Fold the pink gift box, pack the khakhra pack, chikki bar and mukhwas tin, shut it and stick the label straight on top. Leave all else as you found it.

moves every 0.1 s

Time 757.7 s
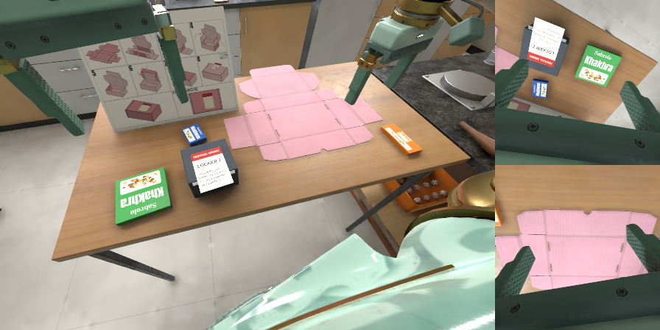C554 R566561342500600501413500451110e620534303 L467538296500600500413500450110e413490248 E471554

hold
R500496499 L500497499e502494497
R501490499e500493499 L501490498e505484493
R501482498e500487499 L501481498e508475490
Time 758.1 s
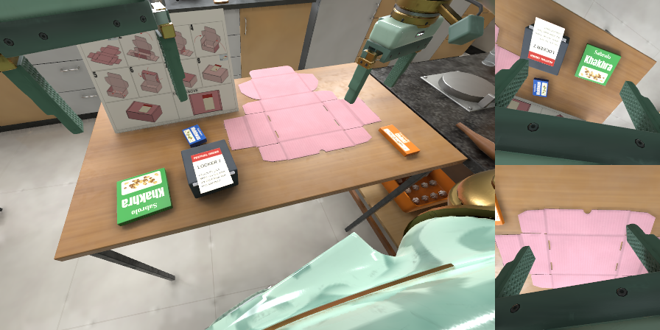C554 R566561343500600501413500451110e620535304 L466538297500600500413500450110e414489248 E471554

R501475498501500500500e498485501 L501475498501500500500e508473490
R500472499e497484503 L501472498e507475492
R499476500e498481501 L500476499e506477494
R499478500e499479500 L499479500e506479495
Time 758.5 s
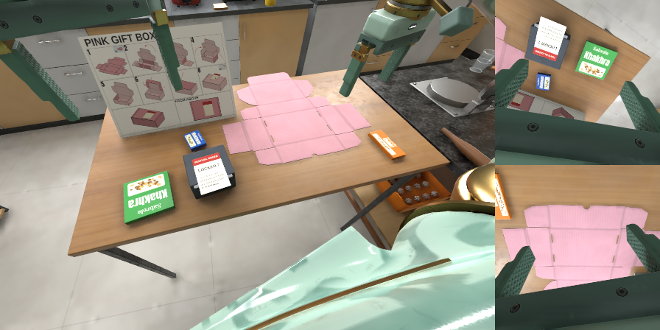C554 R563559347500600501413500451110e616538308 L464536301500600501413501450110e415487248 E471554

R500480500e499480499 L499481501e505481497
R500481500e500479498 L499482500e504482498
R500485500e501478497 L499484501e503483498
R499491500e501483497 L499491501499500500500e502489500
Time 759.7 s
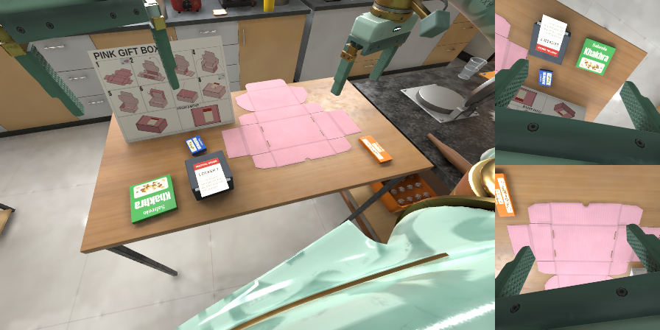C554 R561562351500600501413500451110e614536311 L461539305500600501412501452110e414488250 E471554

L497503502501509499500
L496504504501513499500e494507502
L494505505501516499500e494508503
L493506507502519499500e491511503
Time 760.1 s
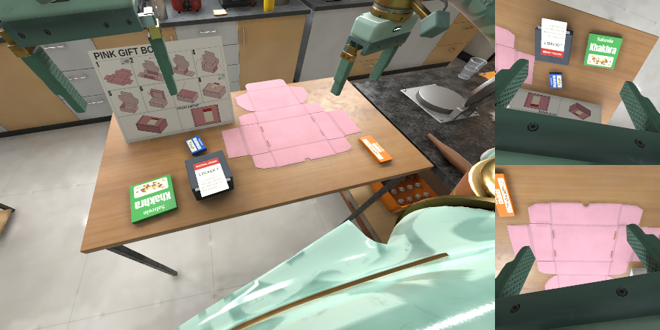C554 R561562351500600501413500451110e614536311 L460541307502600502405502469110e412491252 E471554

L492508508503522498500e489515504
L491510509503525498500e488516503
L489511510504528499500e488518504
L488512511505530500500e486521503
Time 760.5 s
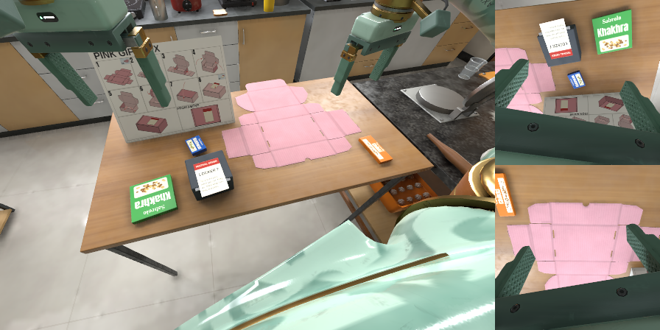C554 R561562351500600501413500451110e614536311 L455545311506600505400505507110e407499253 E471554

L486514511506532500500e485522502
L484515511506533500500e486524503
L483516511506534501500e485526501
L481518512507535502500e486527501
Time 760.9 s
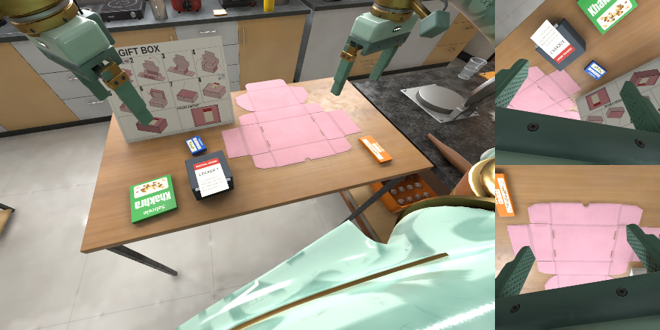C554 R561562351500600501413500451110e614536311 L448552317509599510416502555110e400510254 E471554

L480519512508536503500e487528500
L479521510508536504500e486528497
L477522509508536504500e486529495
L476523508508535505500e488530496
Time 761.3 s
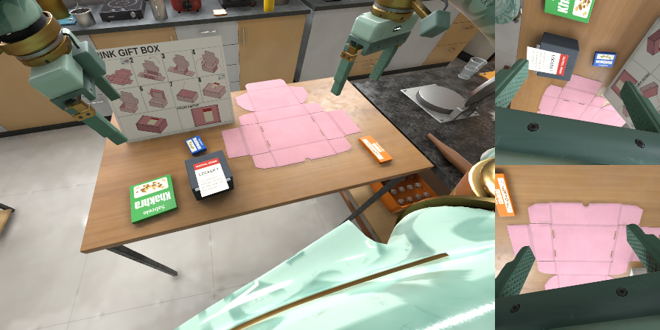C554 R561562351500600501413500451110e614536311 L437563322512598517464488593110e394522253 E471554

L474524507508534507500e488529493
L473525506507534508500
L474524504507532508500
L474524502506531509500
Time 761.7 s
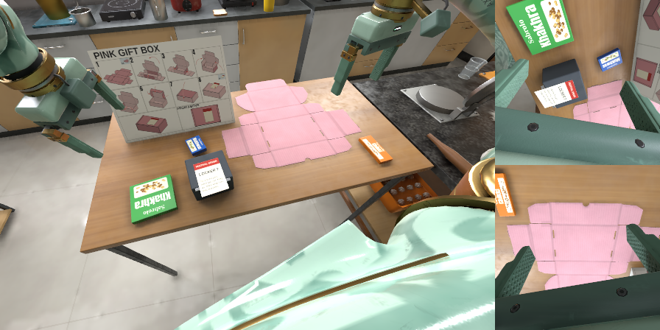C554 R561562351500600501413500451110e614536311 L426574324510597522515477596110e389535250 E471554

L474524500505530510500
L474524499504528510500
L475523498504525510500
L477521496503524509500
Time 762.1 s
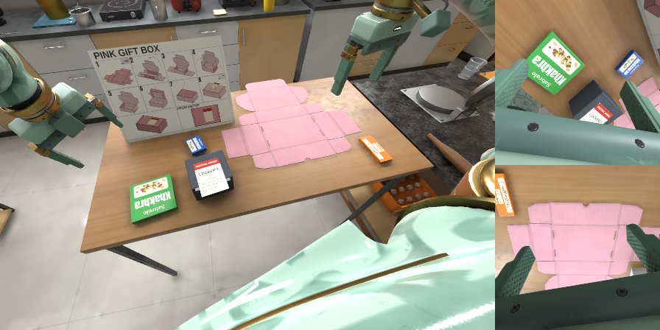C554 R561562351500600501413500451110e614536311 L414585324505597524556477579110e387546245 E471554

L479519495502522509500
L480518495501519508500
L482516495500516507500
L485513495500514507500
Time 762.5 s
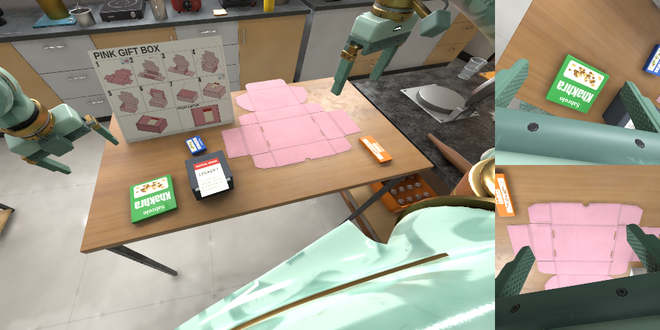C554 R561562351500600501413500451110e614536311 L406592321500597524579485560110e385552240 E471554

L488511495500512506500e499511493
L490508496500509504500
L493506497500506503500
L497503498500503502500
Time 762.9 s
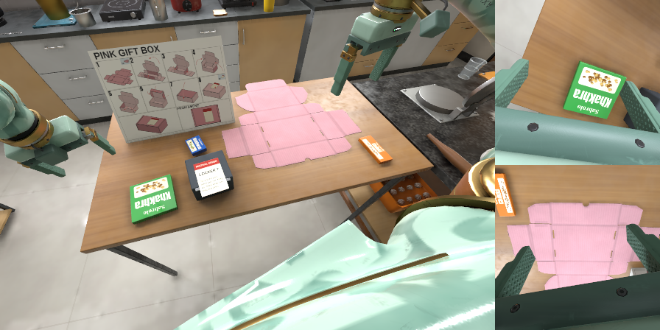C554 R561562351500600501413500451110e614536311 L402596320498597524586490549110e384556238 E471554

hold
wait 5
L500499499
R498500500500498500500
R496501502500495501500
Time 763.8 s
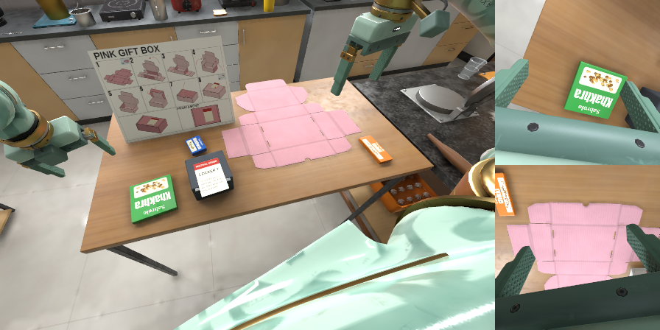C554 R561562351500600501413500450110e614536311 L402596320497597524586490549110e384556238 E471554

R493503504500491501500
R490504506500487501500
R488505507499484502500e492502509
R485506508499481502500e489502511
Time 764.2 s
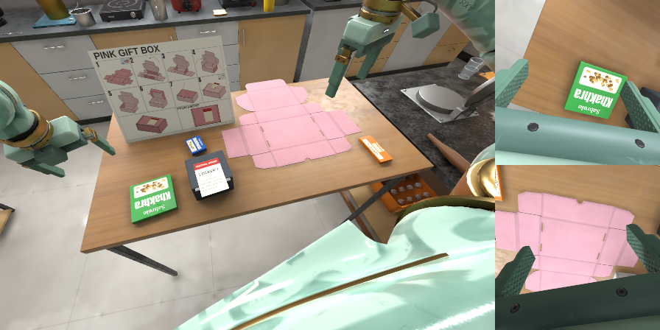C554 R557563353498600500422499437110e611538315 L402596320497597524586490549110e384556238 E471554

R482506509500478503500e488504512
R479508510500475503500e485506514
R476510511500472503500e483507515
R473511511500470503500e481507515
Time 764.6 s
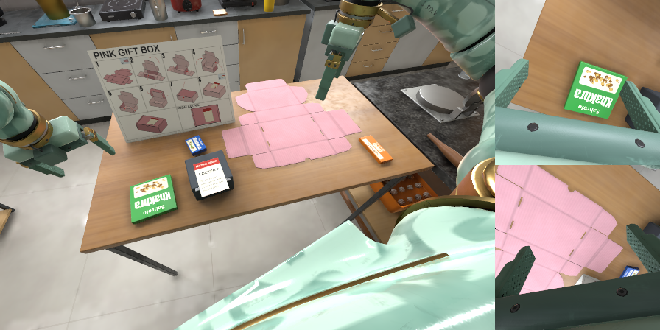C554 R549567358495600497450495414110e605540320 L402596320497597524586490549110e384556238 E471554

R471511511501467504500e478508516
R470512511501465504500e478508515
R468514511501464504500e476508515
R465514510502463504500e474508514
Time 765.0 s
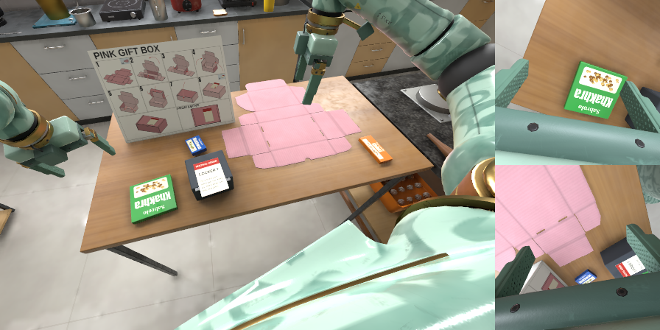C554 R533573363492599494506494400110e594543328 L402596320497597524586490549110e384556238 E471554

R464514508503462505500e473508513
R464515506503461505500e473508512
R464516505504461504500e472508511
R463515505504461504500e470507510
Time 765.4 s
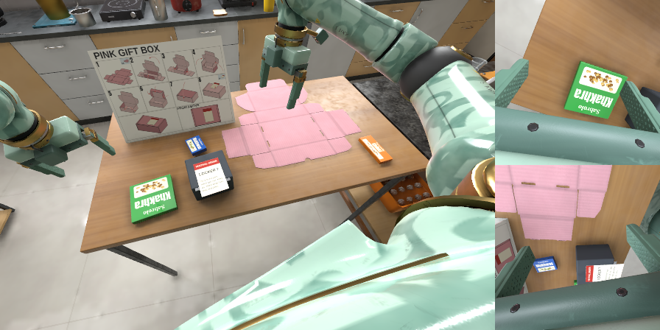C554 R517580366490599492561500421110e581547333 L402596320497597524586490549110e384556238 E471554

R463514503504461504500e470507508
R464514501504463504500e472507506
R466514500505464504500e473506505
R468513500505465503500e473506504
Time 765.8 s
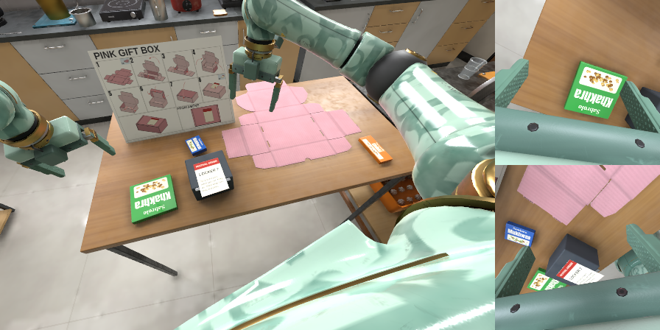C554 R501587367490599492595507468110e568549336 L402596320497597524586490549110e384556238 E471554

R470512498504468503500e475505503
R471511497504470503500e477504502
R474510497504472502500e479504500
R478509497504475502500e481504500
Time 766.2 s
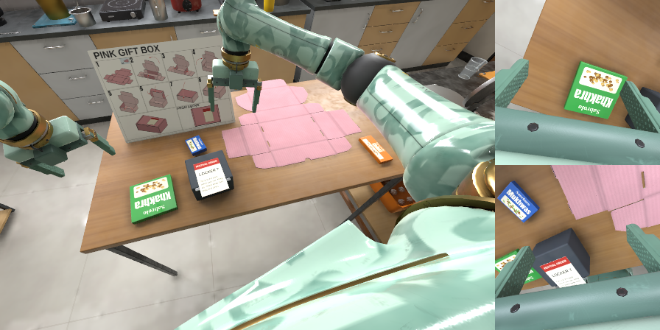C554 R488592366491599493598510515110e557551337 L402596320497597524586490549110e384556238 E471554

R481508497504479502500e486504499
R484506497503482501500e487502499
R487504497502485501500e489501499
R490503498502489501500e492501499
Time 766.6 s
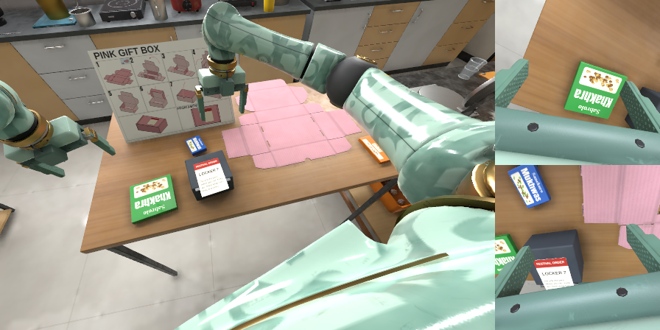C554 R481595365491599494590511543110e550552336 L402596320497597524586490549110e384556238 E471554

R494502498501493501500
R498501499501497500500
hold
R500499499
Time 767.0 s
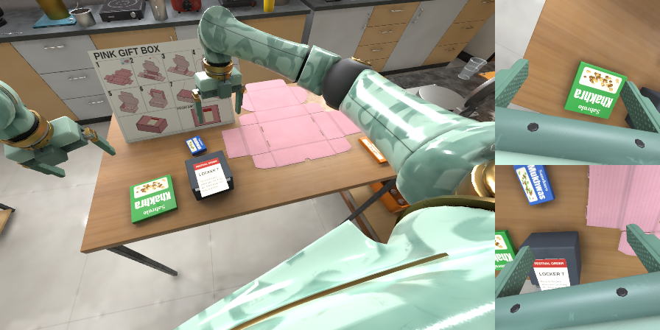C554 R479596364491599495587510549110e549553336 L402596320498597524586490549110e384556238 E471554

hold
hold
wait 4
B501498499
B503492497
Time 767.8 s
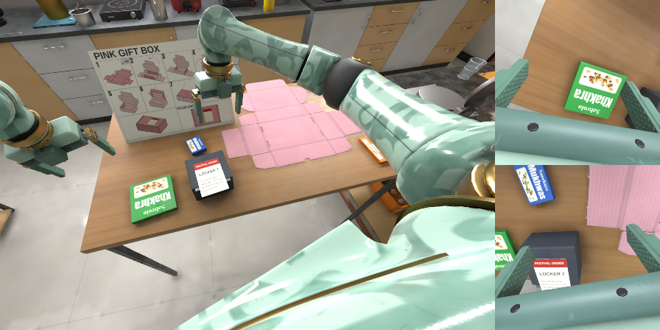C554 R479596364491599495587510549110e549553336 L402596320498597524586490549110e385556238 E471554

R501499500 B506482493
B509472488
B512463485
B515455482
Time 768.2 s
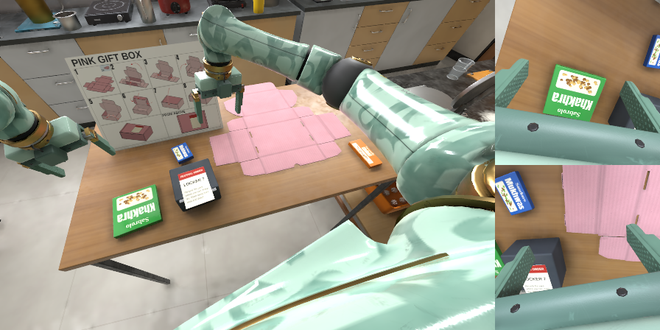C554 R479596364491600495587510549110e549553336 L402596320498597524586490549110e385556238 E471554

B517448479
B519443477
B520440476
B520439475
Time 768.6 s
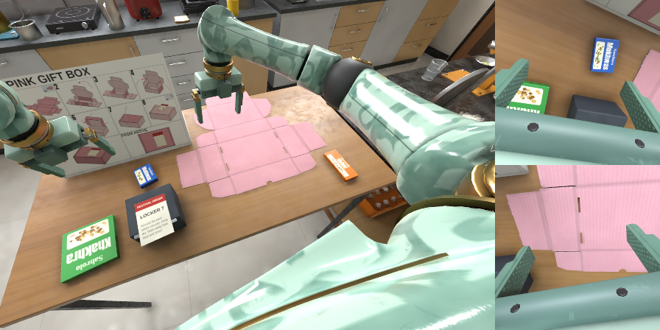C554 R479596364491599495587510549110e549553336 L402596320498597524586490549110e384556238 E471554

B520439475
B519441476
B518444477
B516449479
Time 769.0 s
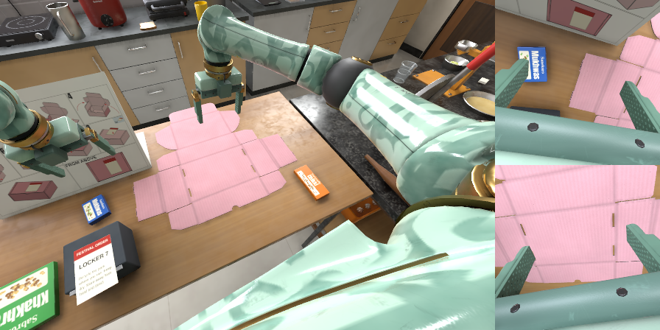C554 R479596364491599495587510549110e549553336 L402596320497597524586490549110e384556238 E471554

B515456482
B512464486
R499499498500500500500 B509473489
B506483493
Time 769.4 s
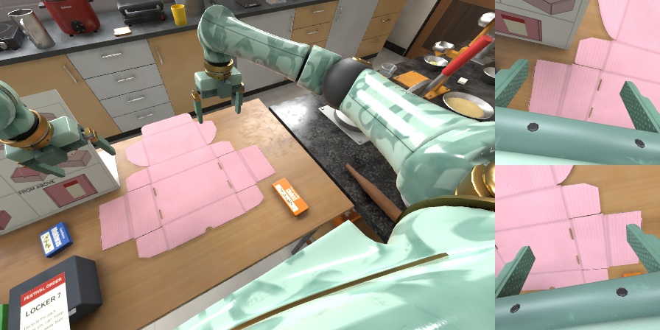C554 R479596364491599495587511549110e549553336 L402596320497597524586490549110e384556237 E471554

B503493497
hold
hold
hold
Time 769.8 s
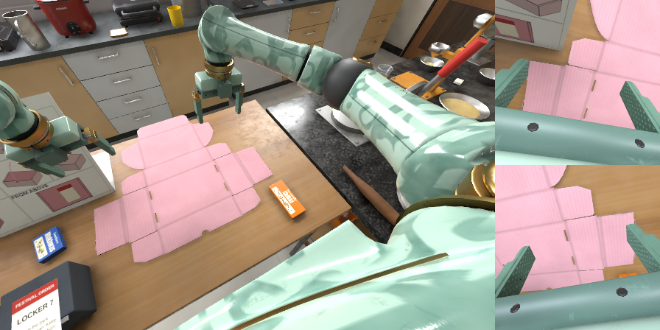C554 R479596364491599495587510549110e549553336 L402596320498597524586490549110e385556238 E471554

hold
hold
hold
E501500
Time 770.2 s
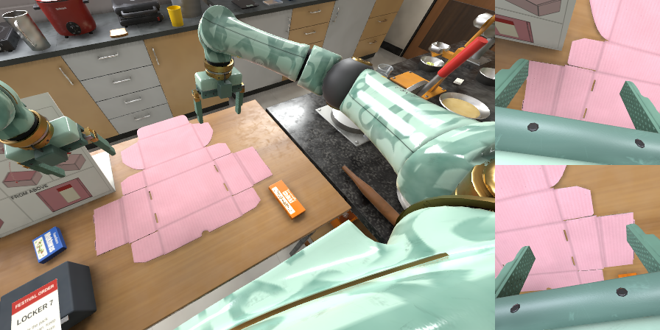C554 R479596364491599495587510549110e549553336 L402596320498597524586490549110e384556238 E471554

E516504
E544510
E575516
E594520
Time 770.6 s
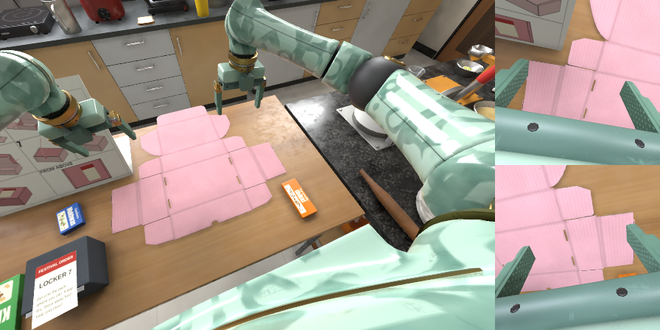C556 R500595367490599496593510535110e565552328 L416595335501597524593490535110e387555256 E480556

E592519
E569515
hold
hold
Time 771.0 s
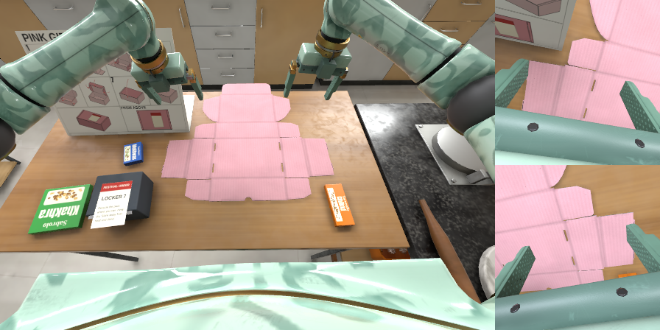C560 R542594362490599500599510504110e592551305 L453594357509597523599490505110e400554292 E498560

hold
hold
hold
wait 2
R502520498500500500460 L503520499500500500460
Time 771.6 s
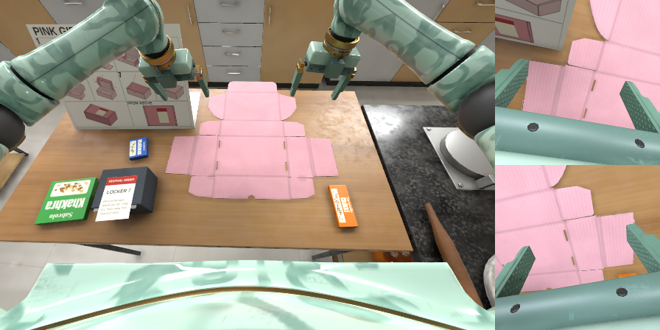C560 R546594360490599500599510501110e594551302 L457594359510597522599490501110e402554296 E500560

R503541496500501500460 L506540498500501500460
R504549495500501500460 L507548497500501500460
R504544496500500500465 L506543497501501499466
R502526497 L504526498
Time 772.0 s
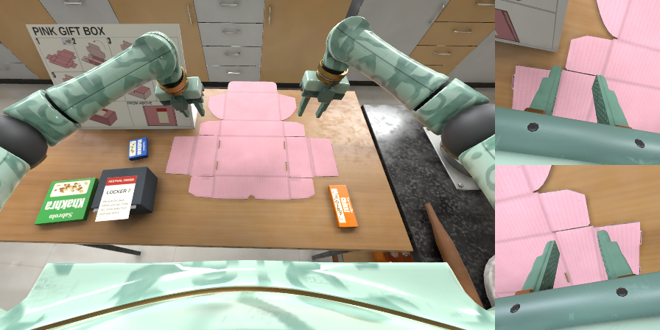C560 R548614359490599499599510500036e594561299 L460613358510597522599489500036e405564293 E500560

R500508498 L501508499
R500500499
hold
hold
hold
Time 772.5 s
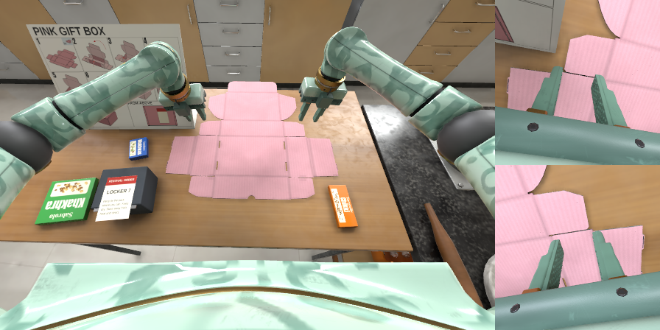C560 R548616359490599500599510500036e594563298 L460615358511597523599489500036e405565293 E500560

R501514500 L499514500
R501529501 L499529500
R501535502501501500500 L500535500
R500532501 L500532500
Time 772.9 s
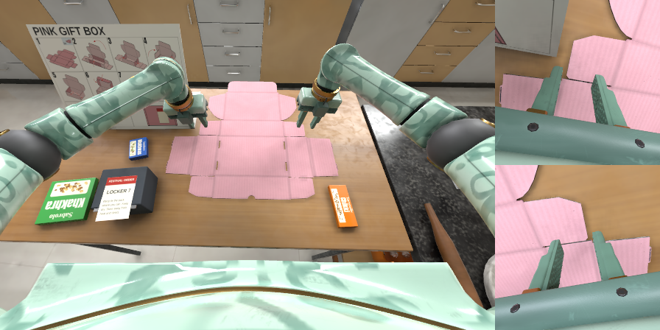C560 R548624359490599499599510500036e592567297 L460624358511597523599489500036e407570291 E500560

R500523500 L500524499
R500514500 L500515499
R500506499 L500507500
hold
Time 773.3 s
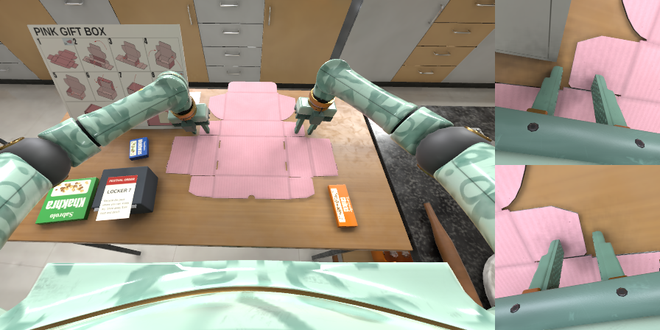C560 R548633360490599501599510500036e590570297 L460632359510597523599489500036e408573291 E500560

L500505500499500500500
hold
hold
R495502499 L504503500
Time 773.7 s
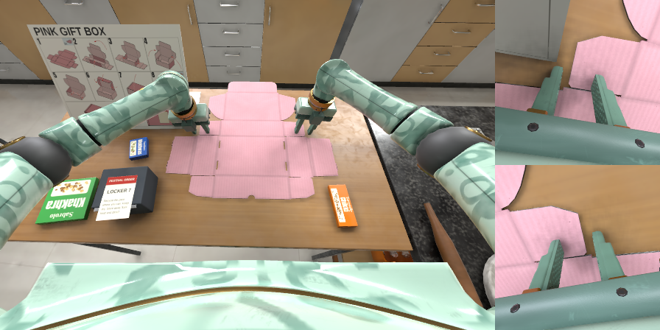C560 R548633360490600501600510500036e590570297 L460632359510597523600490500036e409573291 E500560

R491501500 L508502499
R487501500 L512501499
R488501500 L513501500
R493499500 L508499500
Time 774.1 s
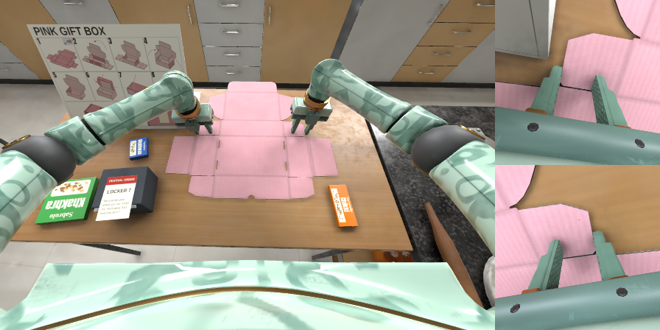C560 R545633360491600500600509499037e588570298 L462632359509597522600491500037e411573292 E500560

R495497500 L507497500
R495492499500499505500 L506492500500501495500
R495488499500499508500 L506488499500501493500
R495491499 L505491498500500494500
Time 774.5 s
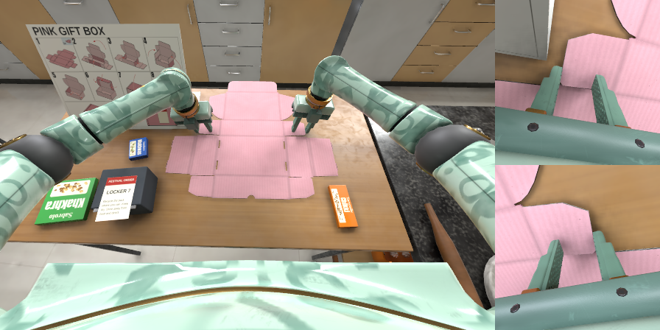C560 R545630360487599500599513500037e589570297 L462630359512597522599488500037e409572291 E500560

hold
hold
hold
R494491499500500507500 L506491499500500493500
